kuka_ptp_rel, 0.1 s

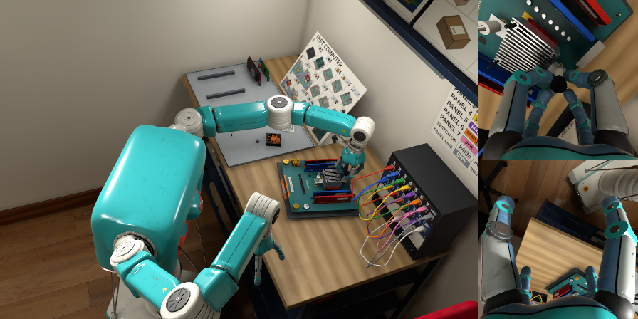R joints 124 66 -81 113 -54 93 149, 367 -177 241, 0 0 -100, -24 97 0, 126, tips 0 -73 123, 72 0 123, 0 72 123, -72 0 123. L joints 93 45 -72 42 -87 96 117, 634 331 95, -1 -1 -100, -18 98 0, 28, tips 0 20 123, 19 0 122, 0 -21 123, -20 0 123. Torso joints 311. Base. Camera 388 -826 1326, -9 67 -73, 98 19 5

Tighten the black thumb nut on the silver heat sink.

R: PTP_REL {A1 -0.10, A2 0.23, A3 0.00, A4 0.12, A5 -0.04, A6 -0.04, A7 -0.13}
L: PTP_REL {A1 -0.21, A2 0.13, A3 0.37, A4 0.64, A5 -0.24, A6 -0.15, A7 13.13}
L: GRIP(20.8)
L: SET_thumb({thumb_x 0.0, thumb_y -3.4, thumb_z 0.0})
L: SET_index({index_x -3.3, index_y 0.0, index_z 0.7})
L: SET_middle({middle_x 0.0, middle_y 3.5, middle_z 0.3})
L: SET_ring({ring_x 3.9, ring_y 0.0, ring_z 0.2})
